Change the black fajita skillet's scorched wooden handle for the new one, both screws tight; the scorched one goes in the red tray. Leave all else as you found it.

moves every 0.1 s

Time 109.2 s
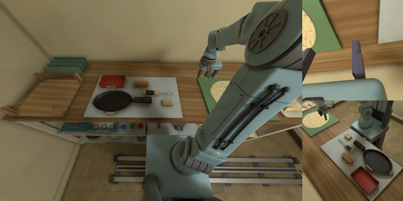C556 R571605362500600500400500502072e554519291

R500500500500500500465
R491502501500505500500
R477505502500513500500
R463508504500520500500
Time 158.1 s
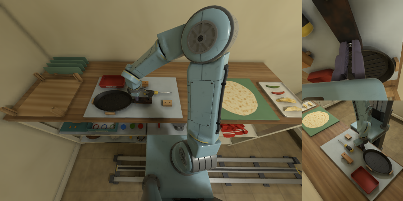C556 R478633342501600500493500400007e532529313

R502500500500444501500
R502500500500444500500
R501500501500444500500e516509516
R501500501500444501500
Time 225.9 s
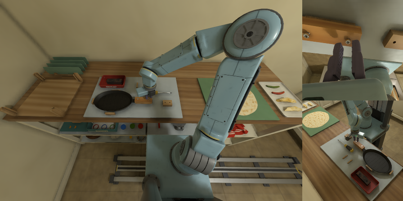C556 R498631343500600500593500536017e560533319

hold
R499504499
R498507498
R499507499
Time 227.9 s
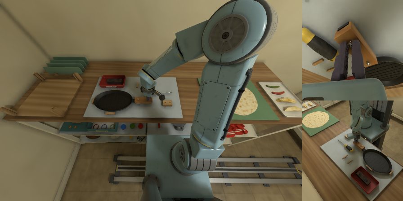C556 R496633342499600500450500413008e541524305

R499502501499556499500
R499502501499556499500
R500502501499556500500
R500502502500557500500
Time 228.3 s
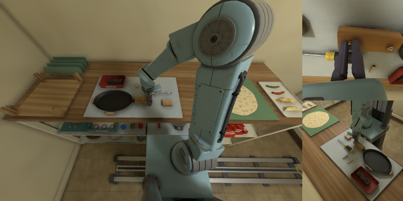C556 R495633342499600500402499481008e535523302

R501502502499556499500
R501502502499556499500
R501502502500556500500
R502502501500556500500
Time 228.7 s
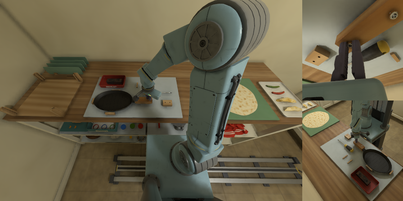C556 R496633343500600500421500561008e530523300

R502502501499555500500
R502502501499555500500e494500498
R502502501500550500500
R502502501500541500510
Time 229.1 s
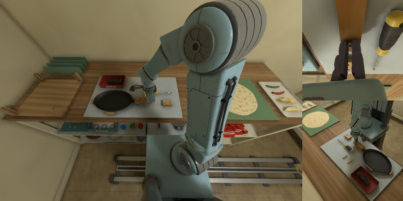C556 R496633344500600500487500599008e527523298

R502502501500524500509
R501501502500505500500
R498499502500483500500
R497498502500466500500
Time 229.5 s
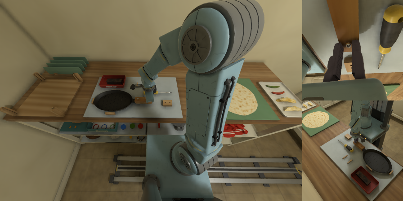C556 R496634344500600500483500598017e527523298

R497499501500454500500
R497499499500447500500
R496500497500444500500
R497500496500444500500
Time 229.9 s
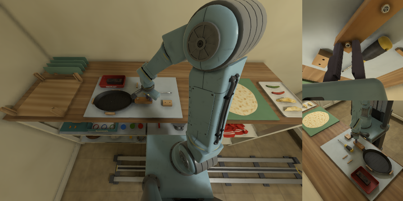C556 R495633344500600500417500556017e529523300

R498500496500443500500
R499500496500445500500
R500500496500444500500e512501506
R501500496500444500500e513501507
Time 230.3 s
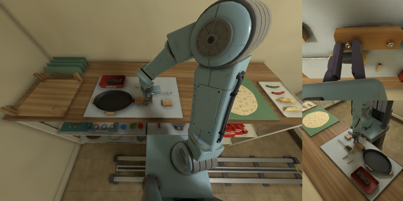C556 R495633342500600500403500475017e534523302

R502500497500444500500
R501500497501445500500
R502500497501445501500
R504500497500444500500
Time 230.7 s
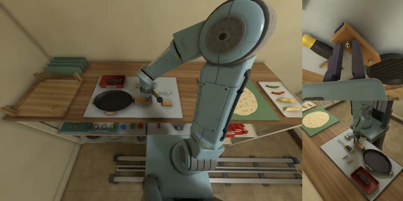C556 R495633341500600500455500411017e539524304

R504500499500445500500
R504500500500444500500
R504500500500444500500
R504500501500444500500e519506512
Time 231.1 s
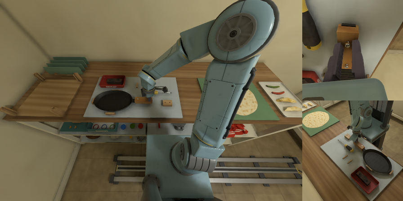C556 R497633340500600500537500407017e545525308

R503500502500444500500
R503500503500444501500
R502500503500444501500
R502500504500444500500
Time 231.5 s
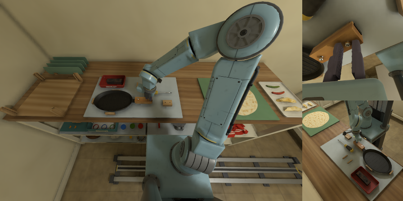C556 R498633341500600500591500458017e553529314

R501500504500446500500
R499501503500451500500
R498502502500460500500
R498502501500477500500
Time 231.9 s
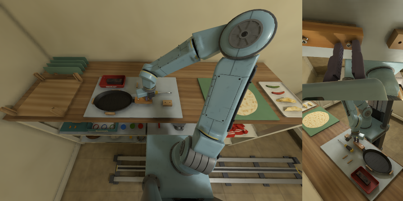C556 R498634343500600500594500533017e559533320

R500501501500493500500
R500500500
hold
R500500500500500500483
R499500500
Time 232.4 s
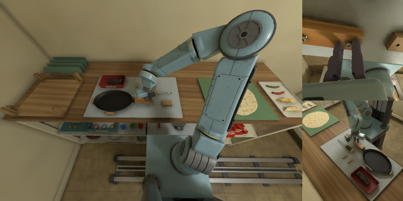C556 R498634343500600500593500536016e559534321

R498499500500503500500
R500499500500518500500
R500499500500534500500
R500499499500545500500
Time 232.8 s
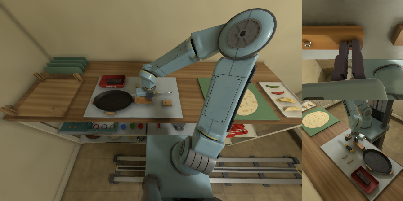C556 R497634343500600500599500511008e557532319

R500500498500553500500
R500500498500556500500
R500500498500555500500e486492487
R499500498500555500500
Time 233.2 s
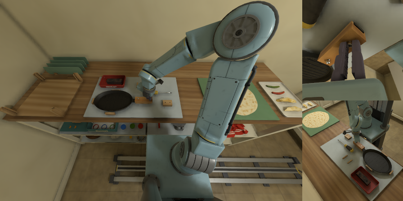C556 R497634342499600500575500434008e550528313

R499500499500556499500
R499500499499557499500
R499500499499556500500
R499500500500555500500
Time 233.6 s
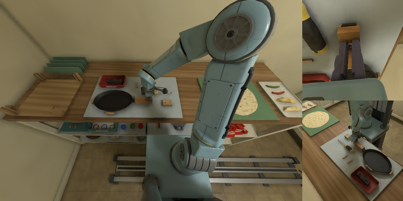C556 R496634342499600500500500400008e543525308

R499500500500555499500
R499500500499556499500
R500500501499556499500
R500500501499556499500
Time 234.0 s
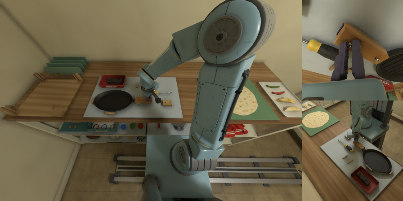C556 R496634342500600500426500433008e537524304

R500500501499557500500
R500501501500555500500
R501501501499555499500
R501501501499555499500
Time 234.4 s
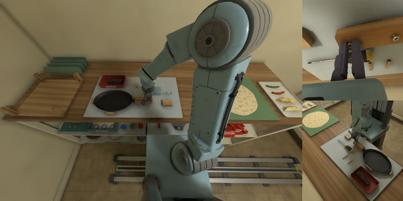C556 R496634343500600500401500513008e532523301

R502501502499556500500e494500497
R502501501500556500500
R502501501500556500500
R502501501499555500500
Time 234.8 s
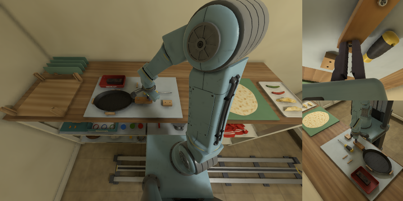C556 R496633344500600500444500583008e529523299

R502501501499549500500
R502501501500540500510
R502500501500524500509
R500500501500504500500
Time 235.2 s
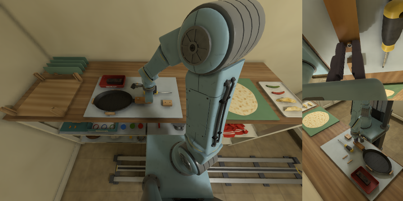C556 R497634344500600500500500600017e526523297

R499499502500484500500
R498499503500467500500
R497499501500454500500
R496499499500447500500
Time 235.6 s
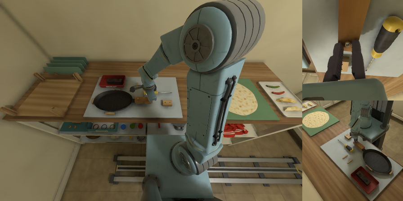C556 R496633345500600500457500590017e528523299

R496500497500445500500
R497500497500444500500
R498500496501445500500e511500506
R499500496501445500500
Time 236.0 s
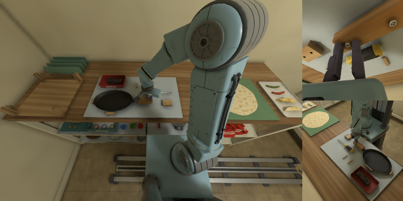C556 R495633343500600500404500528017e532523301

R500500496500444500500
R500500496500444500500
R502500496500445500500
R502500496500444500500
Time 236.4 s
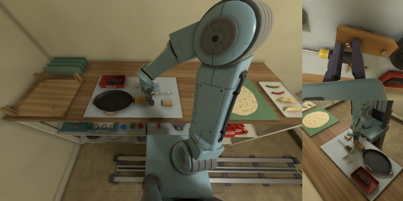C556 R495633342500600500416500446017e536523303

R503500497500444500500
R503500498500444500500
R504500499501444500500
R504500500500444501500
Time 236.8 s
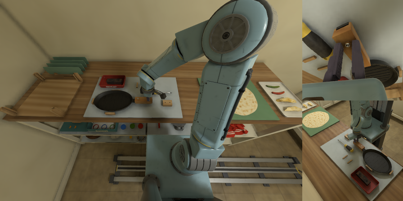C556 R496633341500600500474500403017e541524306

R504500500500444500500e518505511
R504500502500444500500
R504500502500444500500
R503500503500444501500
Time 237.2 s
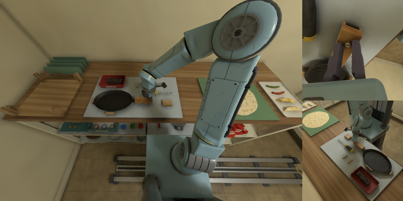C556 R498633341500600500565500424017e549527311

R502500503500445501500
R501500504500445500500
R501500504500446500500
R499501503500450500500
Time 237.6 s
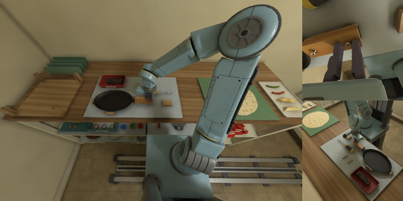C556 R499633343500600500600500497017e556531317

R499502503500459500500
R498501502500477500500
R500500501500492500500
hold
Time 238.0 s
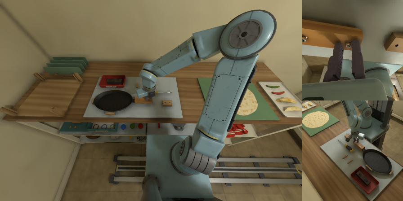C556 R498634343500600500593500536017e559534321

hold
R498501499500501500483
R498501498500503500500
R499500498500517500500
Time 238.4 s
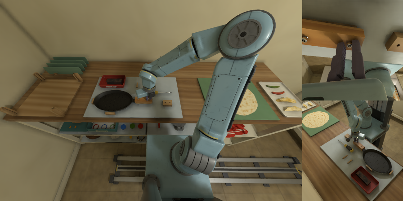C556 R498634343500600500594500534008e558534321

R500500498500533500500
R500500498500546500500
R500500498500553500500
R500500498500556500500e486491487
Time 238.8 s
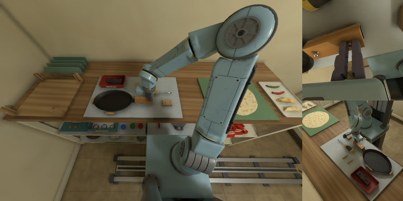C556 R497634342500600500596500472008e553530316

R500500498500556500500
R499500498500555500500
R499500498500556499500
R499501499499557499500
